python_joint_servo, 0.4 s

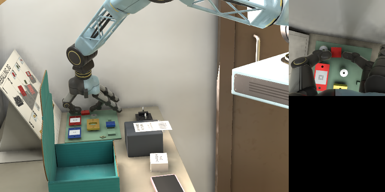R joints -65 66 -46 88 35 33 134, 753 379 19, 33 -21 -92, -49 -87 2, 30, tips 0 -27 157, 30 125 157, 0 26 160, -30 125 157. Torso joints 586. Camera -704 1350 642, 72 -62 -31, -66 -75 -3
arm.servo_j([-1.135, 1.151, -0.800, 1.541, 0.615, 0.578, 2.336])
arm.gripper.move(0.030)
arm.move_thumb(0.000, -0.027, 0.157)
arm.move_index(0.030, 0.125, 0.157)
arm.move_middle(0.000, 0.026, 0.160)
arm.move_ring(-0.030, 0.125, 0.157)
torso.move(0.586)

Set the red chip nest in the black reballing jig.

arm.servo_j([-1.132, 1.159, -0.801, 1.534, 0.614, 0.583, 2.340])
arm.gripper.move(0.031)
arm.move_thumb(0.000, -0.028, 0.158)
arm.move_index(0.030, 0.125, 0.156)
arm.move_middle(0.000, 0.025, 0.160)
